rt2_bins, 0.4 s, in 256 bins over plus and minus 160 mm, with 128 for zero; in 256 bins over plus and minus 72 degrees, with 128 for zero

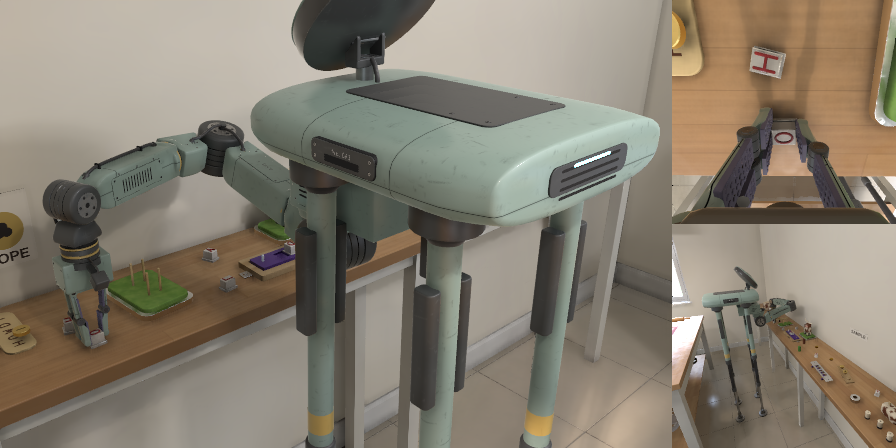R 472 367 889, 0 0 -100, 0 -100 0, 25. Base. Camera -626 729 1554, 70 -60 -40, -65 -76 0

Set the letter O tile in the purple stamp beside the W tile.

0 125 118 162 128 128 121 216 128 128 128
